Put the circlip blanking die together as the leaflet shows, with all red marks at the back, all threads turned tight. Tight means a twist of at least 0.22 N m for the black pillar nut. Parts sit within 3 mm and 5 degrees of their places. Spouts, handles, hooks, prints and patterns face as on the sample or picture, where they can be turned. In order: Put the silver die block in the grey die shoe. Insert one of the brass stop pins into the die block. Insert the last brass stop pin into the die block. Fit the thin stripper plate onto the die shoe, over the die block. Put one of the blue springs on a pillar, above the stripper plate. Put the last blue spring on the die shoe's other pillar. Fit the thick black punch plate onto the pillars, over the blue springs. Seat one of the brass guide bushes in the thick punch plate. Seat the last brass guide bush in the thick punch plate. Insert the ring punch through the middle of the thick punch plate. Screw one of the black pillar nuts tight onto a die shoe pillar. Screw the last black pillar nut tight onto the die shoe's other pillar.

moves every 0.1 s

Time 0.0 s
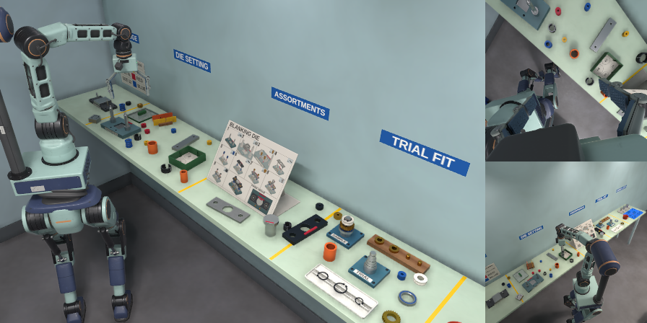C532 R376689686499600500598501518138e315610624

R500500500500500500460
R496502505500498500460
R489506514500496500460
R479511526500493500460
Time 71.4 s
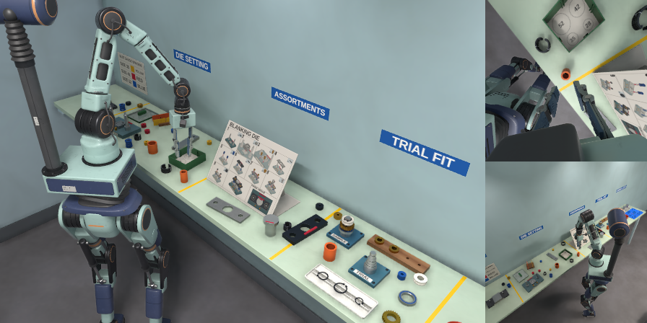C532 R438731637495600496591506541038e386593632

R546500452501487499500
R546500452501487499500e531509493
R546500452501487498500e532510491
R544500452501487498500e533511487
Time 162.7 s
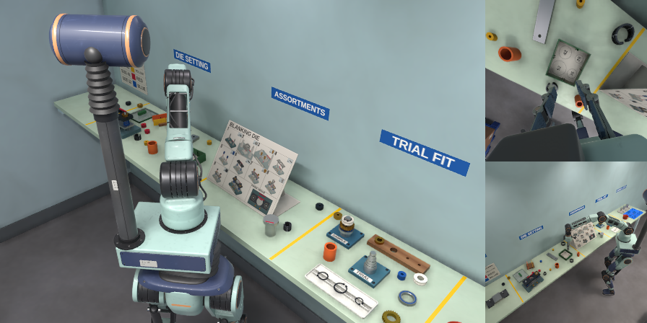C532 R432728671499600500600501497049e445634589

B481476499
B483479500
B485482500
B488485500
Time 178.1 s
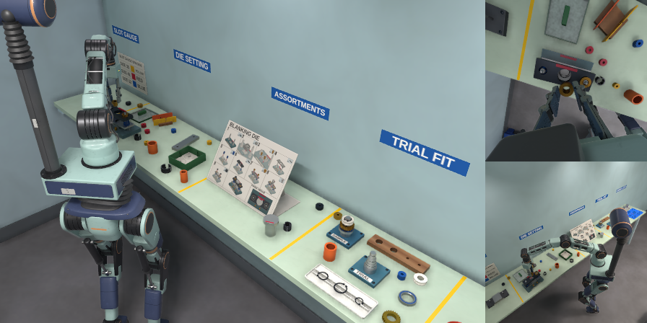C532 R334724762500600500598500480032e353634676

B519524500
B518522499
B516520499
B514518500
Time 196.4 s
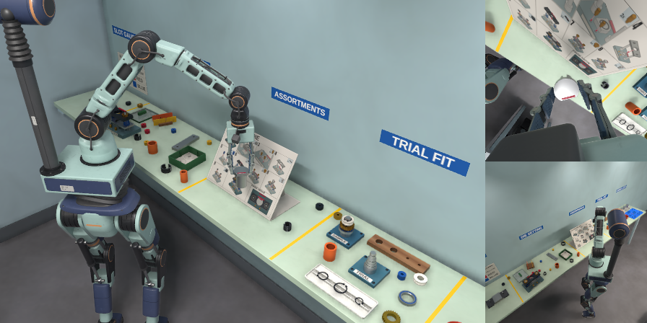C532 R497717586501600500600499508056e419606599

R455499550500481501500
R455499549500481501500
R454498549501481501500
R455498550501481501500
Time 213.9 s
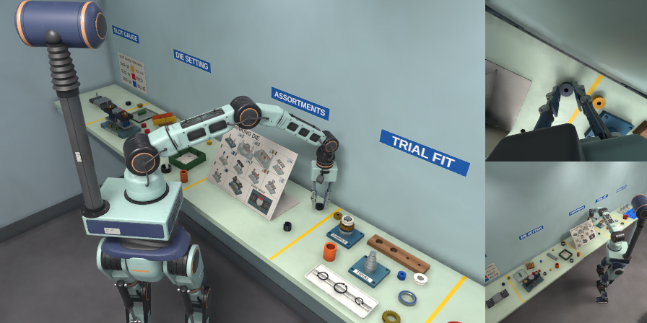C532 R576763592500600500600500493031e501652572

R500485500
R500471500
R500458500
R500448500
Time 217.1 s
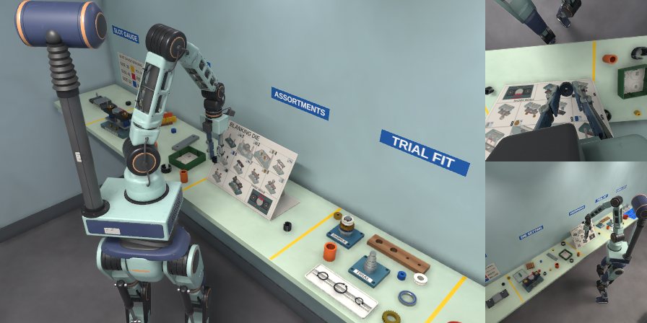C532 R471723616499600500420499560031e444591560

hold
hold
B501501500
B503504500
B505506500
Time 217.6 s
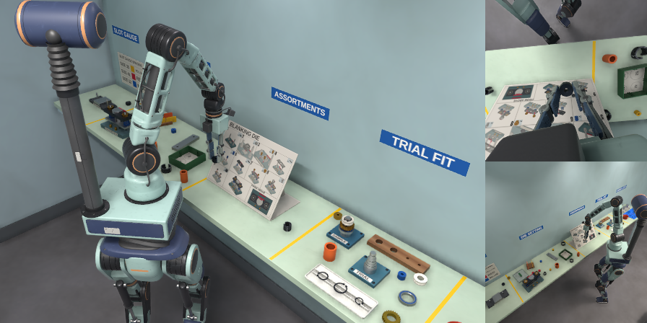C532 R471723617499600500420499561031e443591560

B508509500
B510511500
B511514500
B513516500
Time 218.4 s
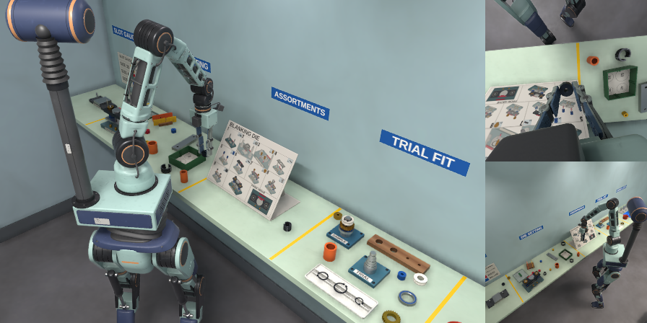C532 R459723629499600500420499560031e431591573

B522526500
B524528500
B525530500
B527533500
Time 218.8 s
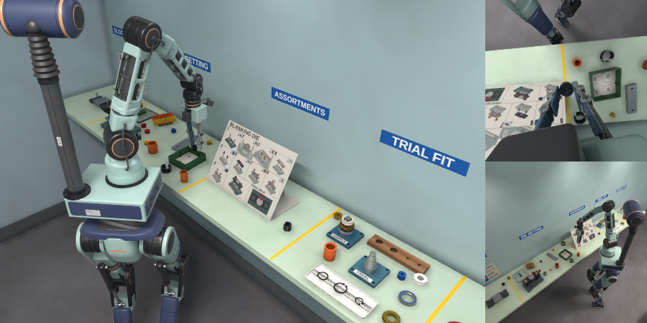C532 R448723641499600500420499560031e420591585

B528534500
B530535501
B531536501
B531536500
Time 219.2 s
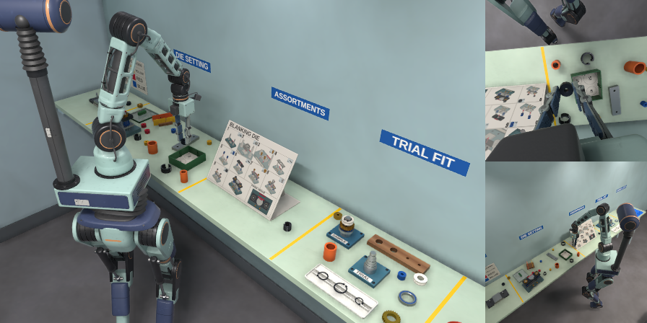C532 R436723653499600500420499560031e407591599

B532538500
B533539500
B533539501
B533540501
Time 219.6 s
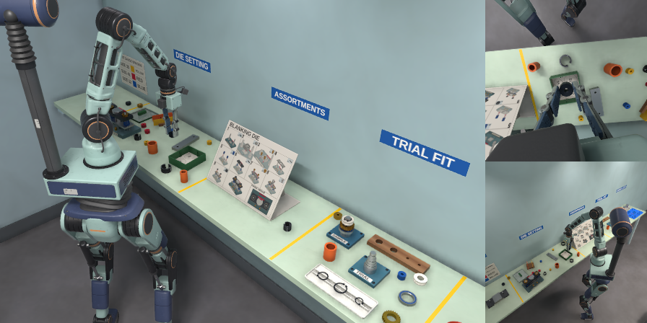C532 R419723671499600500420499560031e391591615

B534540500
B534540500
B534541500
B534541501
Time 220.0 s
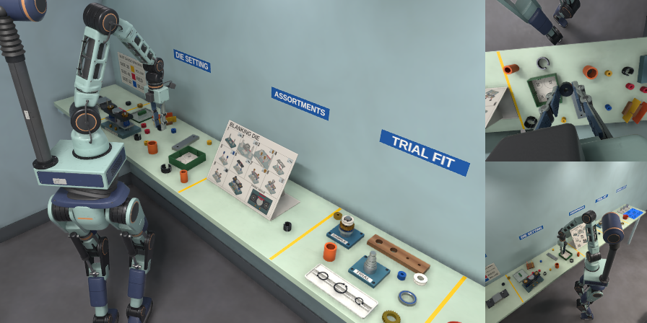C532 R403723687499600500420499560031e375591631

B534540501
B533539500
B532539500
B532538500
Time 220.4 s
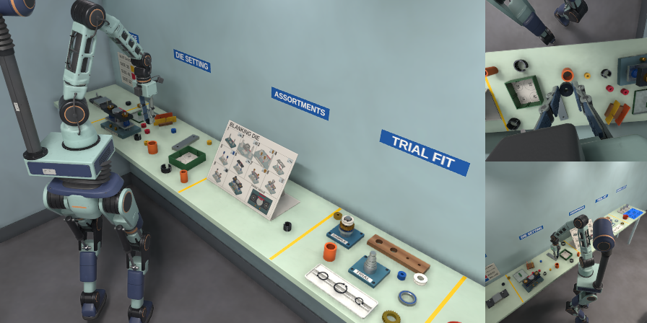C532 R387723703499600500420499560031e360591647

B531537500
B530536500
B529535501
B528533501
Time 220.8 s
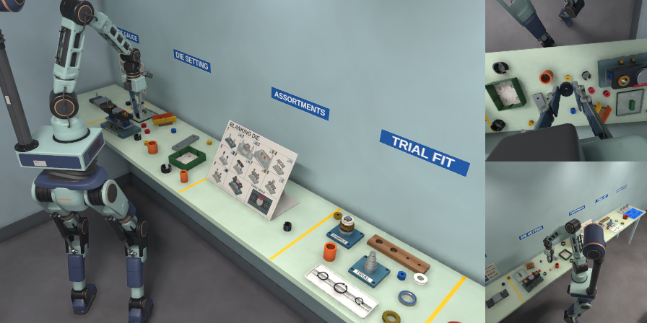C532 R372723718499600500420499560031e345591662

B527532500
B525530500
B524528500
B522526500
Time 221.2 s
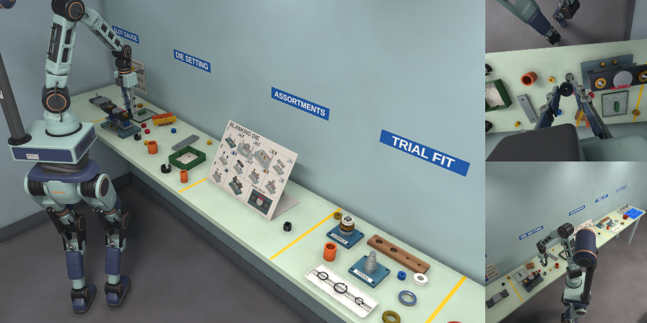C532 R360722731499600500420499560031e333591674

B521525500
B519523501
B517520501
B515518500
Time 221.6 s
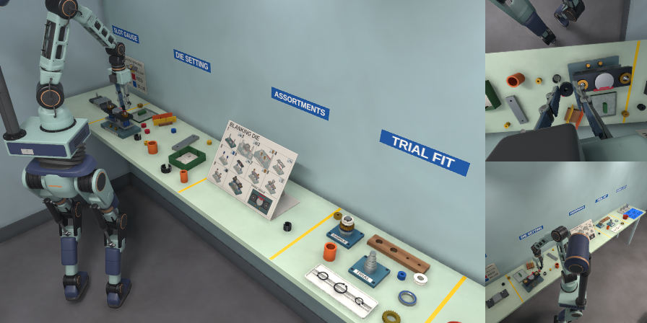C532 R351723740499600500420499560031e324591684

B513515500
B511513500
B509511500
B508509500
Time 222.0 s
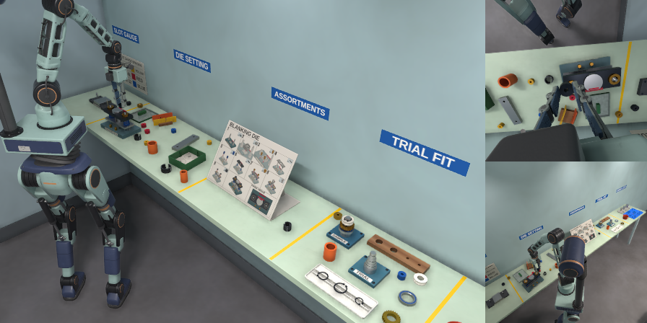C532 R346723745499600500420499560031e319591689

B506506500
B503504500
hold
hold
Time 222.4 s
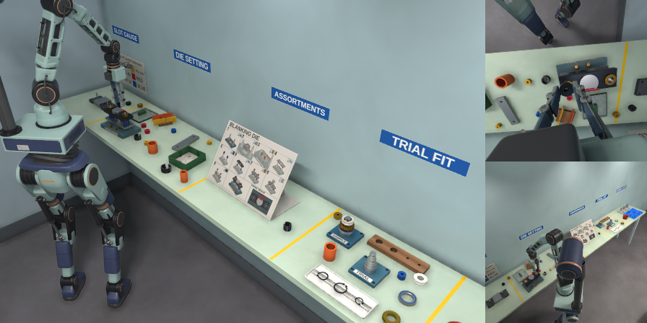C532 R344723748499600500420499560031e317591691

hold
hold
hold
R501502503500501500500
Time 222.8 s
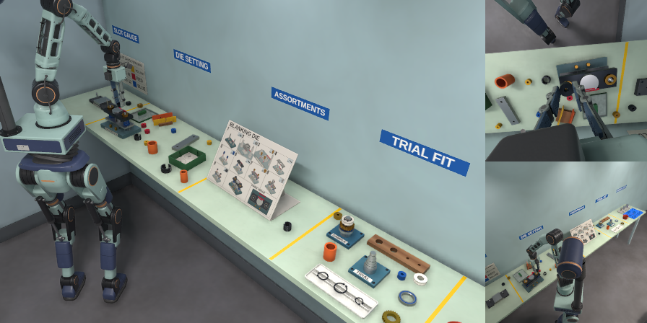C532 R344723747499600500420499560031e317591691

R503505507
R503507506500501499500
R501507504500501499500
R500504501
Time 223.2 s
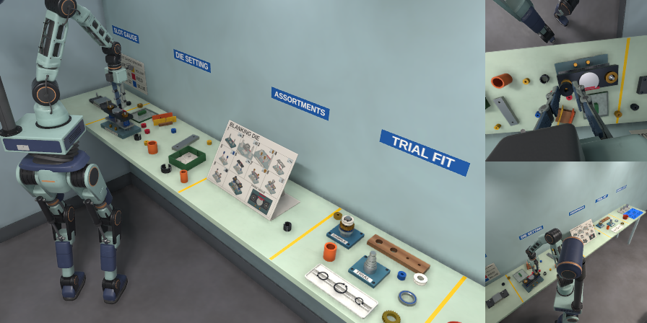C532 R345725750500600500421500561031e320592694

hold
hold
hold
hold
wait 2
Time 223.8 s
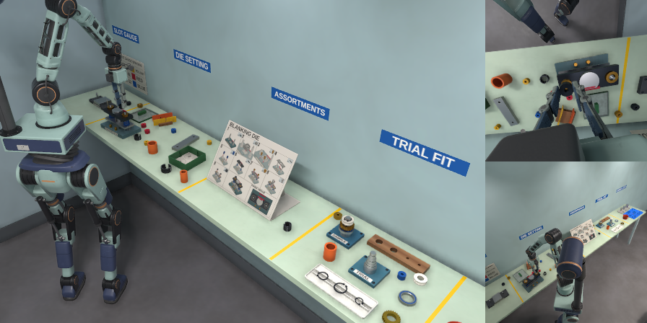C532 R345726750500600500421500561031e320592694

R502509503
R505517506
R505518506
R503513503
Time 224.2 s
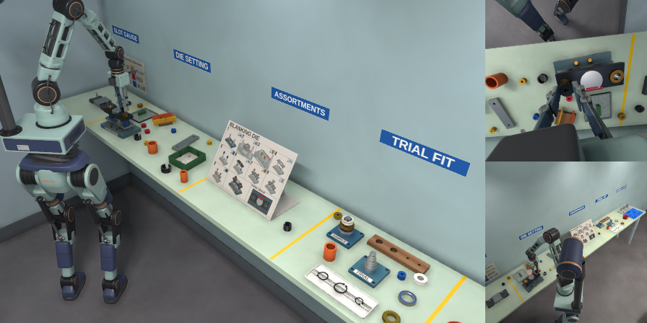C532 R346731751500600500421500561031e325595697

R501508501
R500506500
R500504500
hold
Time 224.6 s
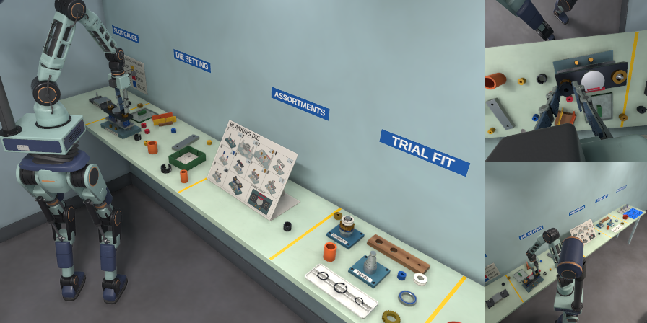C532 R347733752500600500421500561031e327596699

hold
R500502500500515500500
R499502501500531500500
R499502501500543500500
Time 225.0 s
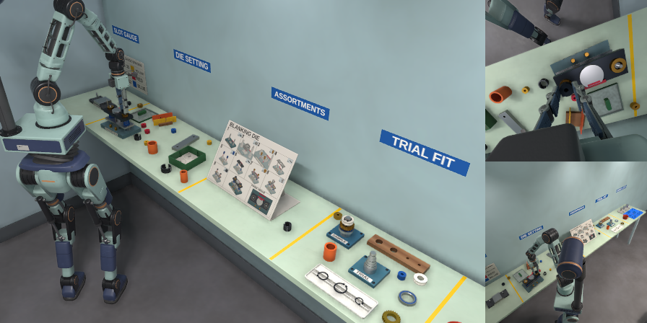C532 R347733752500600500443500582031e325596700

R499502501501551501500
R499502501501555501500
R500502502500556501500
R500502502501556501500
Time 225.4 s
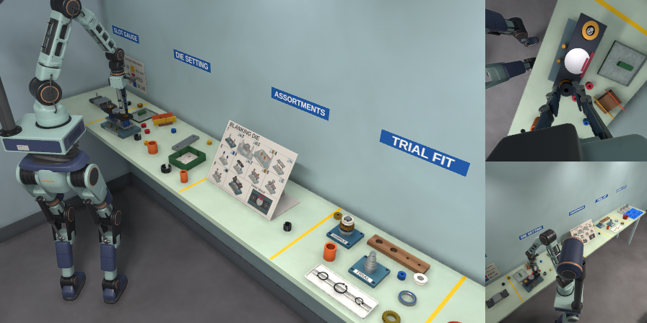C532 R347733752500600499519501598031e321595703

R500502502501555500500
R500502502501556500500
R501502501501556500500
R501502501501556500500
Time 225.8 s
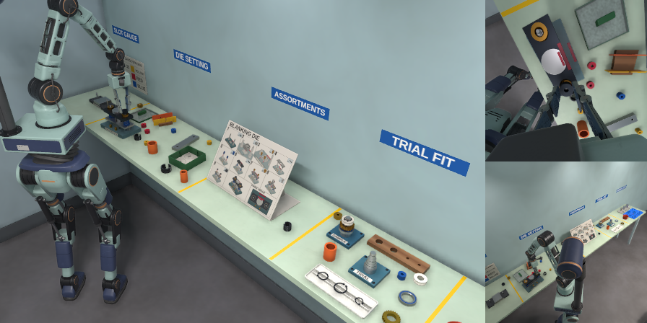C532 R347733752500600499579500562031e317595707

R501502501501557500500
R501503501501557500500
R501503500501556500500
R501503500500556500500
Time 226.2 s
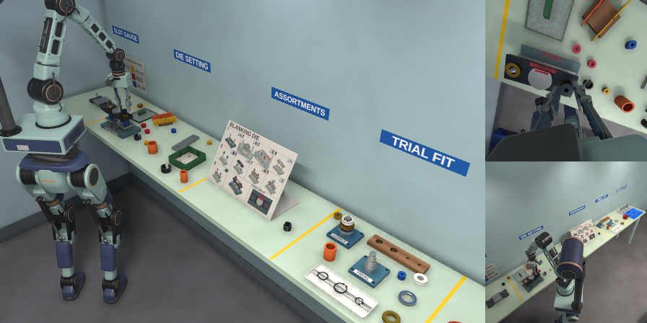C532 R347733752500600500597500474031e313595710

R501503500500556500500
R501503499500557500500
R501503499500556500500
R500503499500555500500
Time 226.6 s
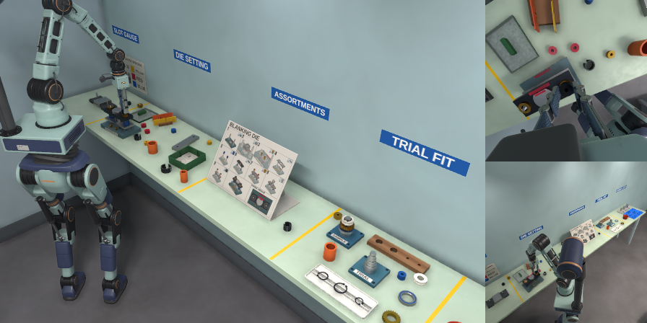C532 R348733752500600500547500412031e309596713

R500503499500556500500
R500503498500557500500
R499503498500556500500
R499503498500556500500
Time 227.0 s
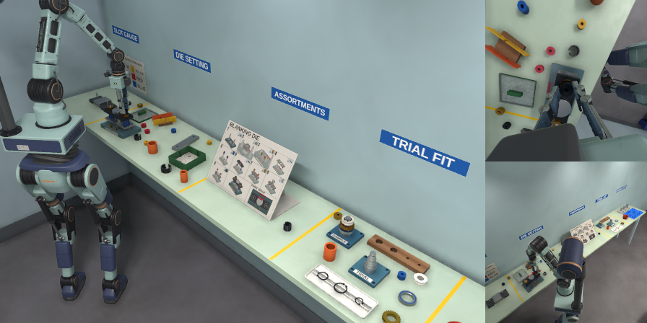C532 R348733752500600500476500403031e304596716

R498503498500555501500
R498503498500555501500
R497503499500556500500
R497503499500556500500
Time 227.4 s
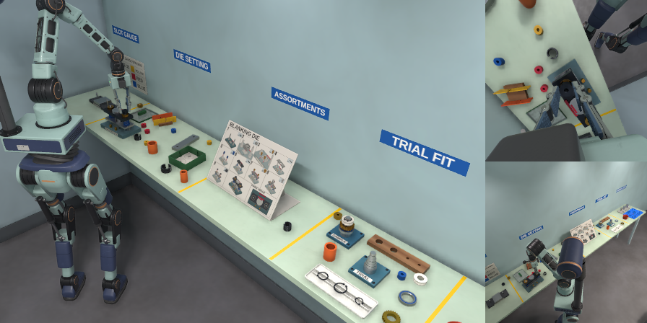C532 R348733751500600500408500461031e298598720

R497503499500556501500
R497503499500556501500
R496503500500554501500
R497503500500545501500
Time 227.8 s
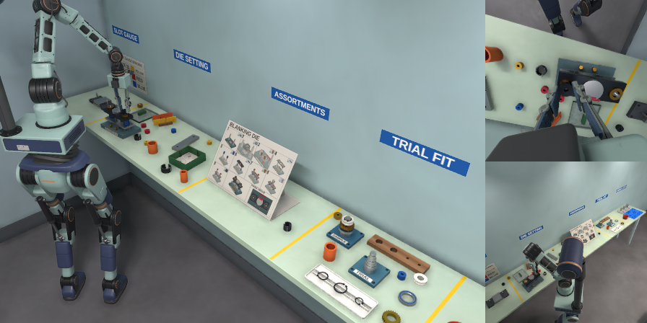C532 R347733751501600500407500538031e292600725

R497503500500534501500
R497503500500520501500
hold
hold
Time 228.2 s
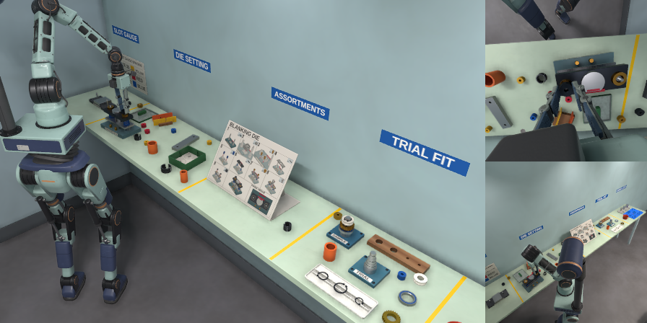C532 R347733752501600500419500559031e289602727

R497503500500486501510
R498503499500470501500
R500502500500457501500
R502500500500450500500
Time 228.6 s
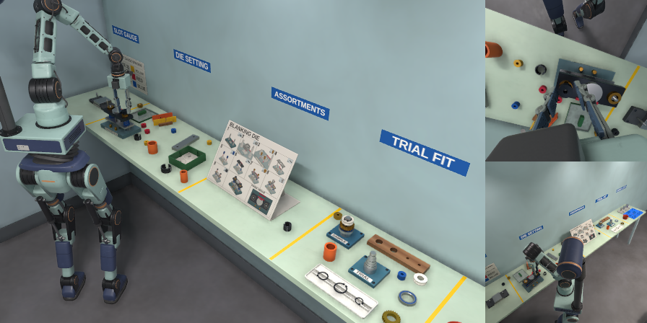C532 R347734751500600500401500515041e293601725

R502499500501446500500
R502499500501445500500
R502499499500446500500
R501499500500446500500
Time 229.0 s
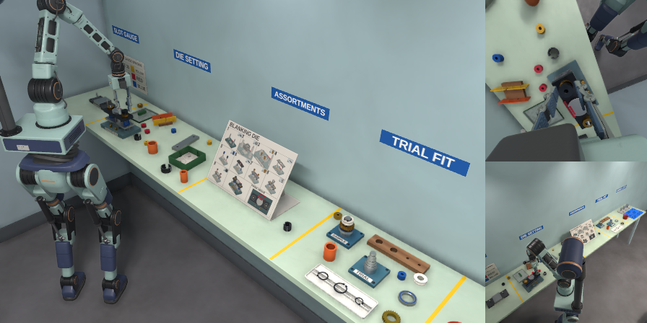C532 R348734751500600500416500446041e299598720

R501500501500446500500
R502500501501446500500
R501500501500446500500
R501499501500446500500
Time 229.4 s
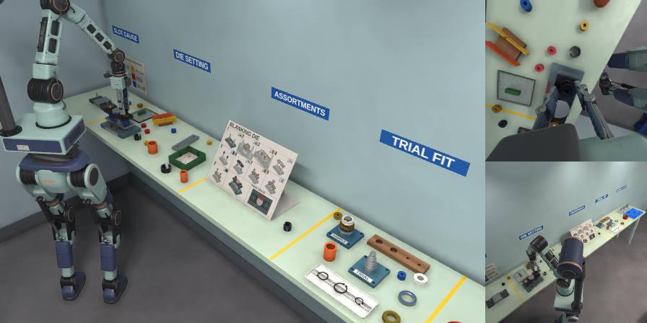C532 R348734752500600500491500400041e305597716

R500499501500446500500
R500500501500447500500
R500500501500446500500
R500500501501446500500
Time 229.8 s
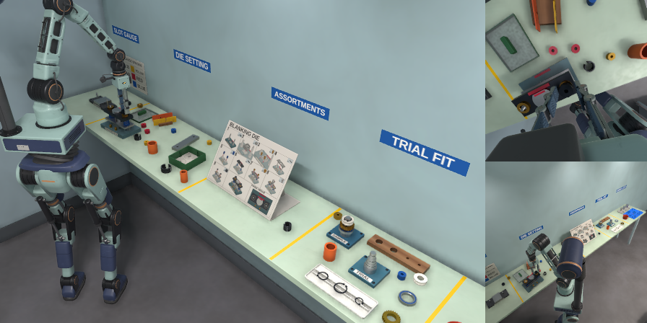C532 R348734752500600500566500425041e309596713

R500500500501445500500
R499500500500446500500
R499499501500446500500
R499499501500447500500
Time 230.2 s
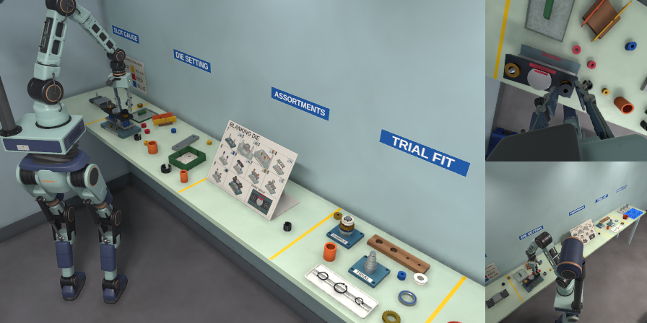C532 R348734752500600500600500496041e313595710

R499500500500445500500
R499500500500446500500
R499500500500447500500
R499500499500445500500
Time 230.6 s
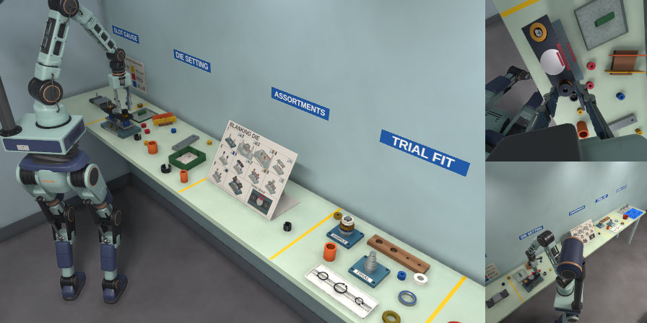C532 R347734752500600500579500562041e317595707

R499500499500446500500
R499499499500446500500
R500499499501446500500
R500500499501448500500
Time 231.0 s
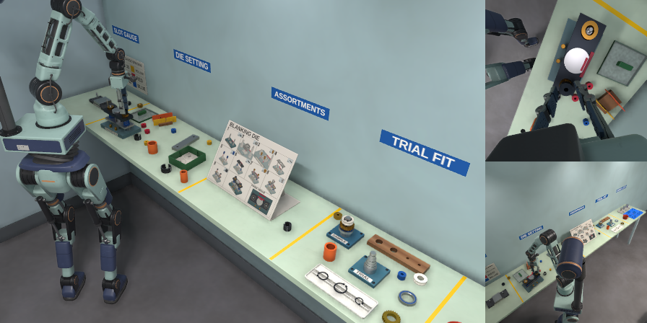C532 R347733752499600500499500600041e321595703

R500500499500455499500
R500500500500467499500
R500500500500482500500
hold
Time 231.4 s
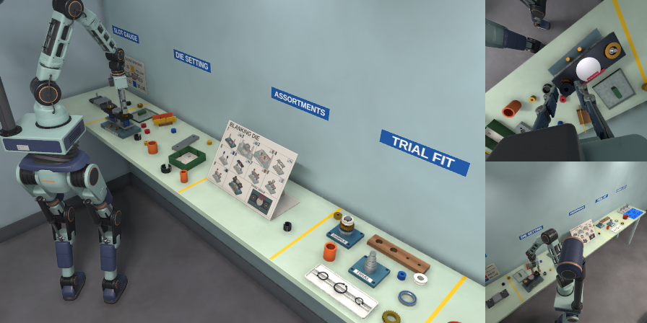C532 R347733752500600500460500591041e324596701

hold
R500500500500500500500
hold
R500500500500503500460
R500500501500515500500
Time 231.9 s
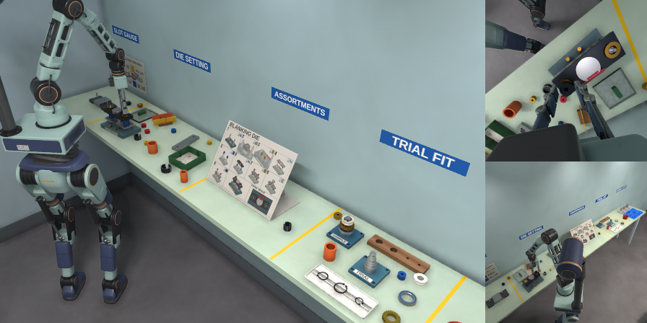C532 R347733752500600500463500593041e324596701

R500500501500529500500
R500500501500542500500
R500500501500550500500
R500500501500553500500
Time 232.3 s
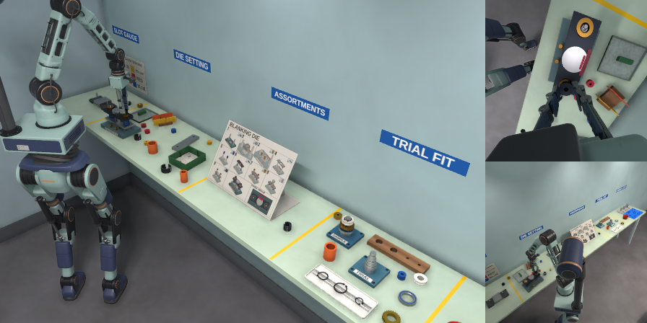C532 R347733752500600500528500596031e321595703

R500500502500553500500
R500500502500554500500
R501500503500554500500
R501500503500555500500
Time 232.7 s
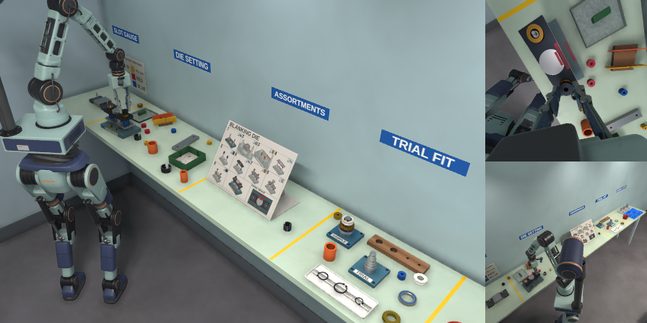C532 R347733752500600499588500547031e316595707

R502501503500555500500
R502501503501554500500
R503501502501554500500
R503501502500554500500
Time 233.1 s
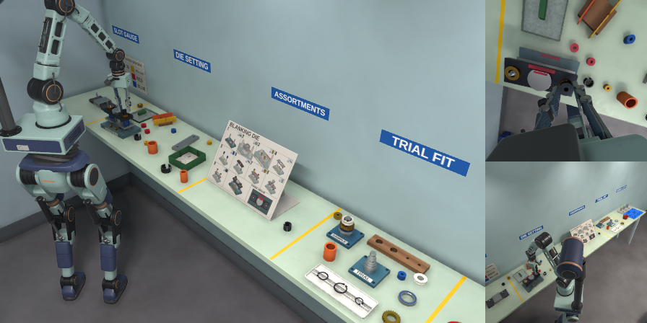C532 R347733752500600499597500477031e312595710

R503501502501554500500
R504501501501554500500
R504501501500554500500
R504501500501554500500
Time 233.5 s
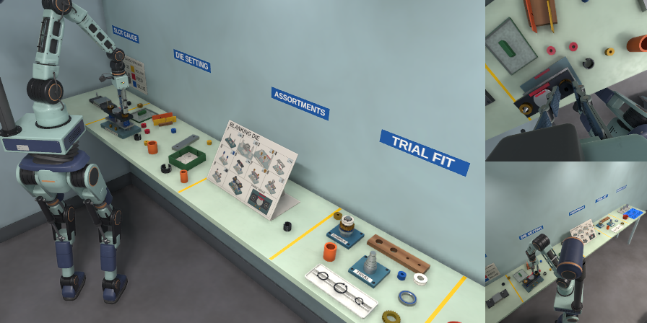C532 R347733752500600499542499409031e308596713

R504501499501554500500
R503501499500554500500
R503501498500555500500
R503501498500555500500
